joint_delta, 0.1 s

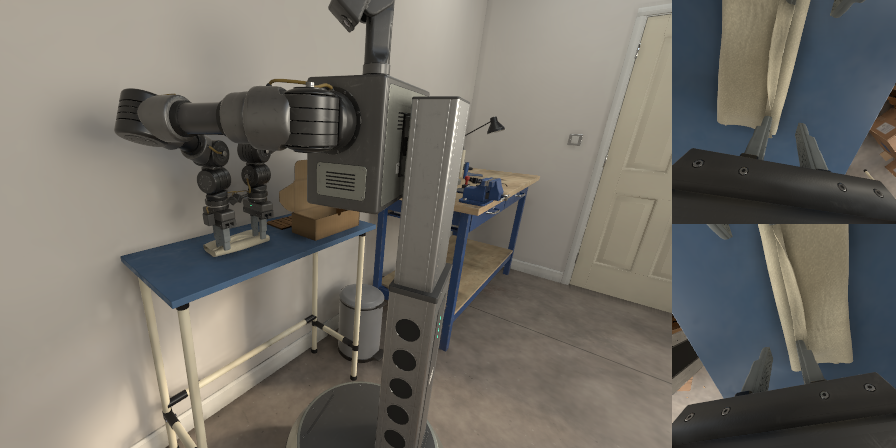R joints 89 2 -111 95 -69 -3 107, 460 -24 44, 0 0 -100, 97 -23 0, 34. L joints 91 16 -113 99 -65 -2 70, 490 112 44, -1 -5 -100, -97 22 0, 34. Torso joints 793. Base. Camera -257 770 431, 44 -84 -31, -88 -47 3

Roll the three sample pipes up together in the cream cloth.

R513502513522487508519500 L514507510526488506519500 B500500500
